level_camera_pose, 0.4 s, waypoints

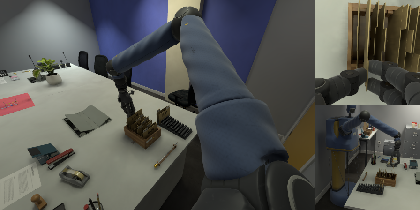R -208 535 762, 9 100 1, 75 -6 -66, 0, tips 0 -10 175, 15 8 177, -15 8 177. Base. Head -44 31. Camera 1490, 0 52 86, 100 0 0
R448634441509600501575494434000t500500500i500500500m500500500 B500500500 E500500

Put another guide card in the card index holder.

R448638440508600500576494435000t500526485i500479489m500480490
